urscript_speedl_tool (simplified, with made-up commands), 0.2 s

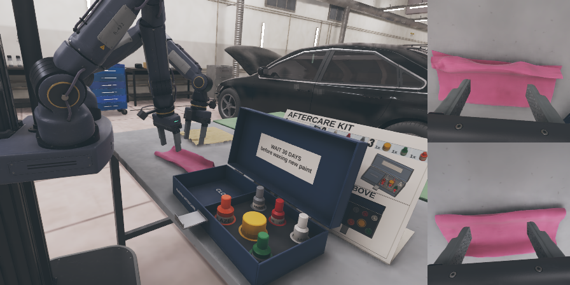R -148 317 896, 12 99 12, -72 0 69, 80. L -68 316 978, -12 98 -13, 72 0 -70, 80. Base. Camera 403, 1 32 95, 100 -4 0

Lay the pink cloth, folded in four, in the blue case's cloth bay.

right: speedl(in_tool([-0.007, -0.003, 0.018, 0.00, 0.00, 0.02]), a=5)
right: rq_move(69)
left: speedl(in_tool([0.001, 0.003, 0.014, 0.00, 0.00, 0.00]), a=5)
left: rq_move(70)
set_base([0.000, 0.000, 0.00])
